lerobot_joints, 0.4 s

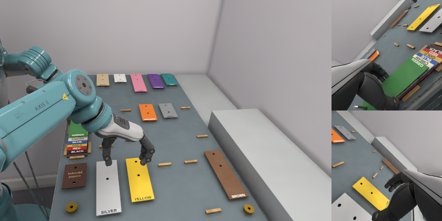R joints 56 52 -77 118 26 -70 73, 461 -206 104, 0 0 -100, 100 0 0, 65, tips 15 7 124, 21 87 125, 4 87 125. L joints -1 13 -44 124 -22 -85 43, 333 82 43, 1 2 -100, -100 0 -1, 52, tips 15 -15 125, 21 -82 125, 4 -82 126. Torso joints 365. Base. Camera 413 -629 512, 26 81 -52, 97 -24 10
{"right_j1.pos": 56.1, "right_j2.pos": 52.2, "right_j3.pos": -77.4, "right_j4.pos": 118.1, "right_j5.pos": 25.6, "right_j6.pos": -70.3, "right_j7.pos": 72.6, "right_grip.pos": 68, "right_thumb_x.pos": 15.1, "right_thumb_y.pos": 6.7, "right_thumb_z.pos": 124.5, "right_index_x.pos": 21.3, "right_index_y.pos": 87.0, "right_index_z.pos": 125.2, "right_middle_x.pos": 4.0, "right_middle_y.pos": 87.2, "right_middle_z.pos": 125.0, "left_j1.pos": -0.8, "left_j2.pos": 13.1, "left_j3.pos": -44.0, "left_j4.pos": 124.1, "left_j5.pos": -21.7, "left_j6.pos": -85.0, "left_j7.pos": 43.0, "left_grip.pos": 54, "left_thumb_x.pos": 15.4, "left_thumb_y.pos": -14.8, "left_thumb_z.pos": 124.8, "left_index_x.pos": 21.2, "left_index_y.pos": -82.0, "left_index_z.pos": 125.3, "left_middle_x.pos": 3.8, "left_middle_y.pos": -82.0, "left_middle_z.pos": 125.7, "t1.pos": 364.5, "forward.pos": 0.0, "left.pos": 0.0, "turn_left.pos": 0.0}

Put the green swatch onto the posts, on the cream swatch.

{"right_j1.pos": 56.1, "right_j2.pos": 52.2, "right_j3.pos": -77.4, "right_j4.pos": 118.1, "right_j5.pos": 25.6, "right_j6.pos": -70.3, "right_j7.pos": 72.6, "right_grip.pos": 68, "right_thumb_x.pos": 15.1, "right_thumb_y.pos": 6.7, "right_thumb_z.pos": 124.4, "right_index_x.pos": 21.2, "right_index_y.pos": 87.5, "right_index_z.pos": 126.0, "right_middle_x.pos": 4.0, "right_middle_y.pos": 87.2, "right_middle_z.pos": 124.9, "left_j1.pos": -0.9, "left_j2.pos": 13.2, "left_j3.pos": -44.0, "left_j4.pos": 123.5, "left_j5.pos": -21.8, "left_j6.pos": -84.2, "left_j7.pos": 43.3, "left_grip.pos": 39, "left_thumb_x.pos": 15.4, "left_thumb_y.pos": -16.4, "left_thumb_z.pos": 124.8, "left_index_x.pos": 21.2, "left_index_y.pos": -80.5, "left_index_z.pos": 125.3, "left_middle_x.pos": 3.8, "left_middle_y.pos": -80.0, "left_middle_z.pos": 125.7, "t1.pos": 364.5, "forward.pos": 0.0, "left.pos": 0.0, "turn_left.pos": 0.0}
